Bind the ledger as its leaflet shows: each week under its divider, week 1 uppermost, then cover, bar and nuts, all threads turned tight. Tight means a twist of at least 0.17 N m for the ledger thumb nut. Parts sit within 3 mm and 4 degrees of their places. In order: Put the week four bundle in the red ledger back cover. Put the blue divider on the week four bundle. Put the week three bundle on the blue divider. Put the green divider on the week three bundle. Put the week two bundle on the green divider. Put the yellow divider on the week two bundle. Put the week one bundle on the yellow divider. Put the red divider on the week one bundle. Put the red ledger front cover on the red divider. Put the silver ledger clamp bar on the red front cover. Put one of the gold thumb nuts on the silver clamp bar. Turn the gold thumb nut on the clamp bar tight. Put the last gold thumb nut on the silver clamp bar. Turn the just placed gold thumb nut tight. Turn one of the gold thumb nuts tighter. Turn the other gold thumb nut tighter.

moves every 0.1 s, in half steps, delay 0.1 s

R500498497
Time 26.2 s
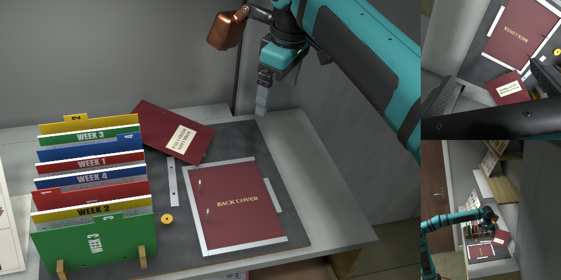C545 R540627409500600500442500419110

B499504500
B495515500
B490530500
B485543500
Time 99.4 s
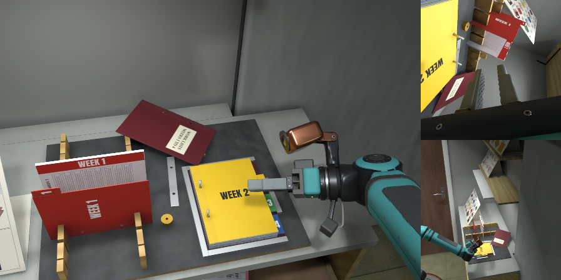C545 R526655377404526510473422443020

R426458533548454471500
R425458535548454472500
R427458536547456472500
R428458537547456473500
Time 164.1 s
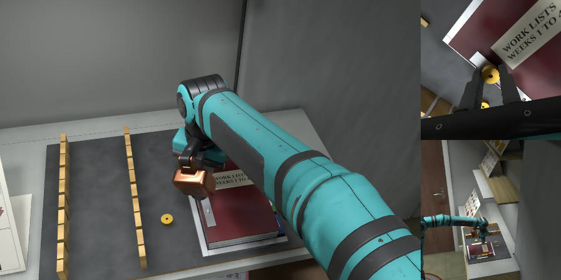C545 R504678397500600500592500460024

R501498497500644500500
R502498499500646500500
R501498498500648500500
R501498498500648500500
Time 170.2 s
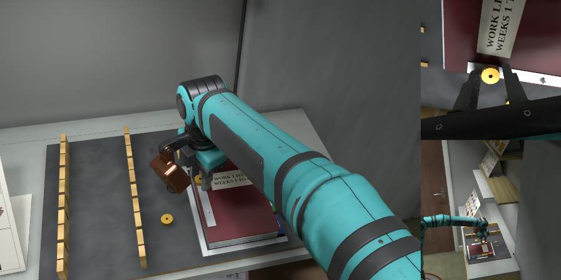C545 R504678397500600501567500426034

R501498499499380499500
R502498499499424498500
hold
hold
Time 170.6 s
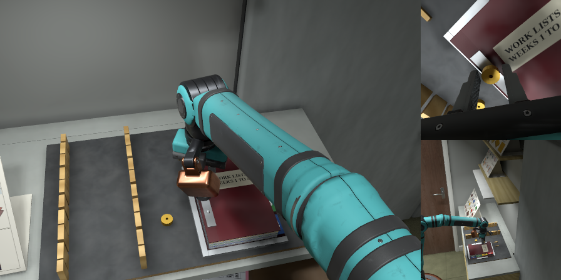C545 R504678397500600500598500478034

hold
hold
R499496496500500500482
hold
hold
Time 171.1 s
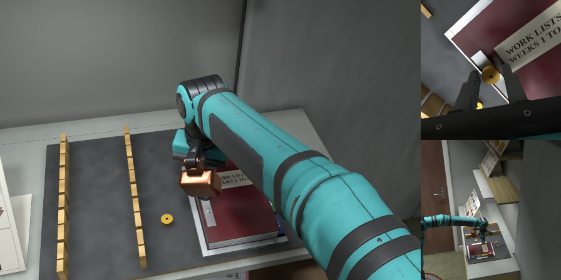C545 R504678397500600500598500480024

hold
R500496498500510500500
R500496498500550500500
R500498498500592500490
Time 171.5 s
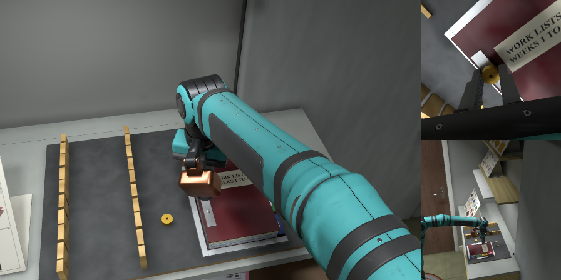C545 R504678397500600500597500474024

R499498498500626500500
R501496497501640502500
R501498497501646502500
R501498499501648501500
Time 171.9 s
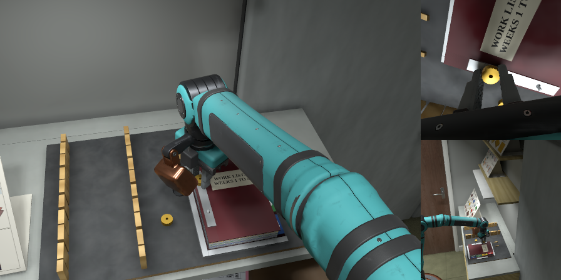C545 R504678397500600500565500424024

R501498498502648501500
R501496498502648501500
R500498498502648500500
R502498498502648500500
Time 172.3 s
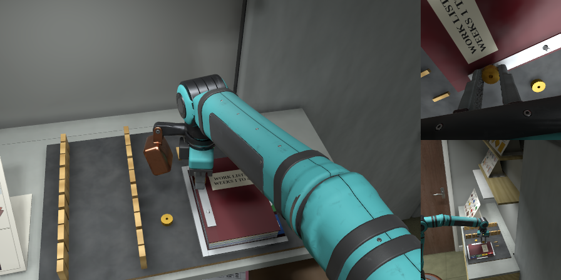C545 R504678397500600500489500401024

R502498498500648500500
R501496497500648500500
R502496499500648500500
R501498499500648500500
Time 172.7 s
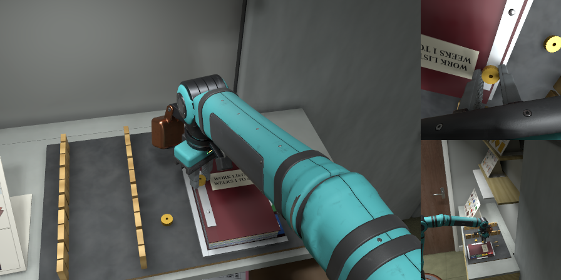C545 R504678397500600500421500439024

R502498497500648500500
R501496496500648500500
R503496496500646500500
R502498496500646500500
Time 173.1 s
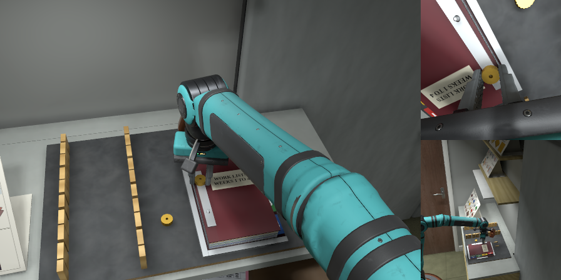C545 R504679397500600500401500515024

R501498498500648500500
R501496497500648500500
R502496496500648500500
R501496496500648500500
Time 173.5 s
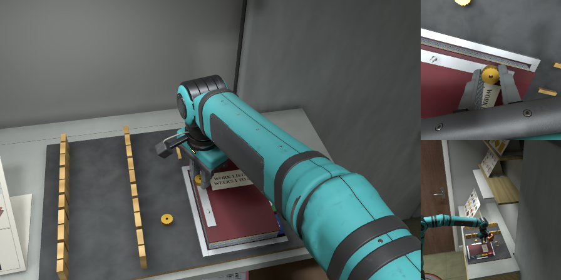C545 R504679397500600500450500587024

R500498496500648500500
R501496496500648500500
R500496496500648500500
R500496496500648500500
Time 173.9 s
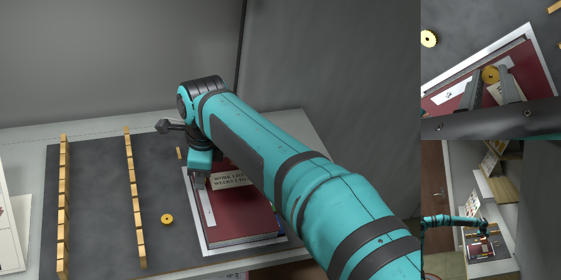C545 R504679397500600500519500598024

R501498496500644500500
R501496497500612500500
hold
hold
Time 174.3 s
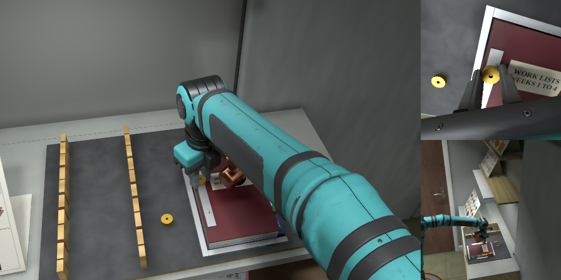C545 R504679397500600500579500561024

hold
hold
hold
R499496497500502500510
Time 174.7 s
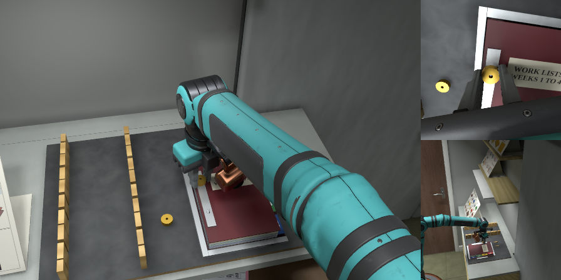C545 R504679397500600500583500556024

hold
R499498497
hold
R501498498500482500500
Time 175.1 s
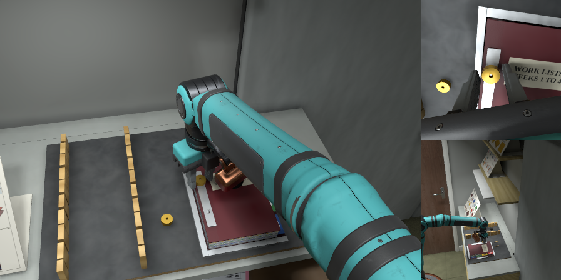C545 R504679397500600500584500555034

R501498498500442500500
R501496498500398500500
R501496496500370500500
R500496497500356500500
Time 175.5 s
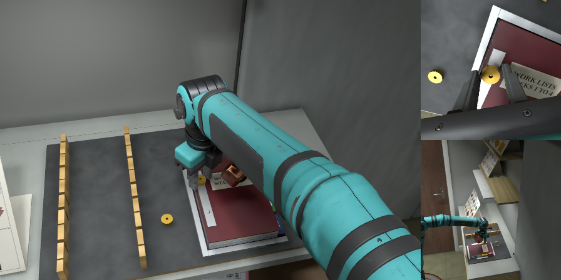C545 R504679397500600500554500584034

R501498497500354500500
R501498497500352500500
R502498498500352500500
R502496498500352500500
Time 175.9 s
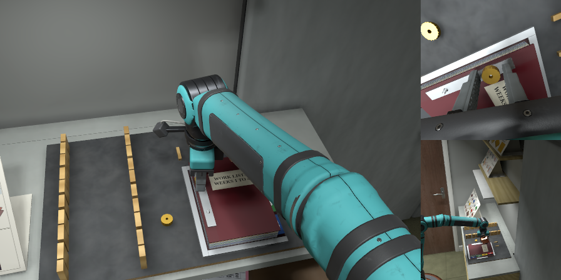C545 R504679397500600500487500599034

R500496498502352500500
R501498498502352501500
R500498497502352501500
R500498497500354500500
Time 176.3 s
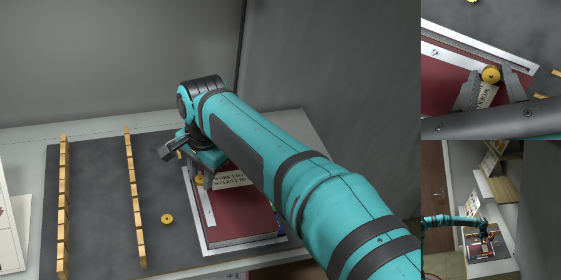C545 R504679397500600500419500559034

R499496498500354500500
R499496498500354500500
R500496498500352500500
R500498498500352500500
